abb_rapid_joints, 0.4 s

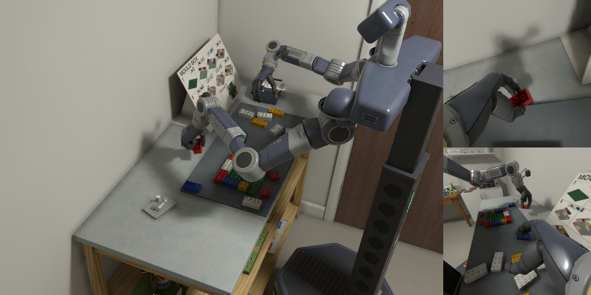R joints 30 63 -50 38 102 -104 -49, 521 -170 140, -57 36 -74, 40 91 14, 70, tips 15 4 124, 24 89 125, 6 89 125, -9 40 66, -21 39 60. L joints 34 61 -67 68 44 -78 60, 618 204 73, -16 -33 -93, -83 -46 30, 26, tips 15 -26 124, 23 -67 125, 6 -67 125, -9 -40 60, -21 -40 54. Torso joints 603. Base. Camera -300 1441 1269, 43 -66 -62, -83 -56 3
T_ROB_R: MoveAbsJ [30.0,63.1,-50.0,37.6,101.6,-103.6,-49.1], vmax, fine, tool0;
T_ROB_R: g_MoveTo 70.4;
T_ROB_R: Set_thumb [15.2,3.9,124.2];
T_ROB_R: Set_index [23.5,89.3,125.1];
T_ROB_R: Set_middle [6.2,89.5,125.1];
T_ROB_R: Set_ring [-9.5,39.7,66.0];
T_ROB_R: Set_little [-21.3,38.7,59.5];
T_ROB_L: MoveAbsJ [34.2,60.6,-67.0,67.6,43.7,-77.6,59.9], vmax, fine, tool0;
T_ROB_L: g_MoveTo 25.7;
T_ROB_L: Set_thumb [15.1,-26.1,123.9];
T_ROB_L: Set_index [23.0,-66.8,125.1];
T_ROB_L: Set_middle [5.5,-66.9,124.8];
T_ROB_L: Set_ring [-9.4,-39.9,60.4];
T_ROB_L: Set_little [-20.7,-39.6,54.5];
Set_torso [603.3];
Set_base [0.0,0.0,0.0];

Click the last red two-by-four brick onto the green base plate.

T_ROB_R: MoveAbsJ [34.6,58.1,-48.0,46.3,103.2,-100.0,-29.6], vmax, fine, tool0;
T_ROB_R: Set_thumb [15.2,4.0,124.2];
T_ROB_R: Set_index [23.5,89.5,125.1];
T_ROB_R: Set_middle [6.2,89.7,125.1];
T_ROB_R: Set_ring [-9.5,39.7,66.1];
T_ROB_R: Set_little [-20.9,38.8,59.0];
T_ROB_L: MoveAbsJ [45.5,52.0,-66.9,83.8,45.6,-67.9,55.3], vmax, fine, tool0;
T_ROB_L: g_MoveTo 11.1;
T_ROB_L: Set_thumb [18.1,-53.8,114.0];
T_ROB_L: Set_index [21.5,-52.3,120.7];
T_ROB_L: Set_middle [5.3,-53.7,119.6];
T_ROB_L: Set_ring [-9.9,-40.5,57.8];
T_ROB_L: Set_little [-20.8,-40.6,52.1];
